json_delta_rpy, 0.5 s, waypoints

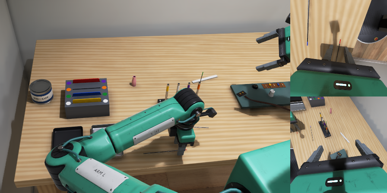R 595 -276 253, 53 50 -68, 83 -46 31, 110. L 467 55 23, 0 -1 -100, -98 20 -1, 37. Camera -71 428 864, 66 -29 -70, -34 -94 6

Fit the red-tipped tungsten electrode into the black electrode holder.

{"right": {"position": {"x": 0.1, "y": 0.3, "z": 0.0}, "rotation": {"roll": -0.1, "pitch": -0.1, "yaw": 0.0}}, "left": {"position": {"x": -1.5, "y": 1.4, "z": -0.3}, "rotation": {"roll": 0.1, "pitch": 0.1, "yaw": 0.5}}}
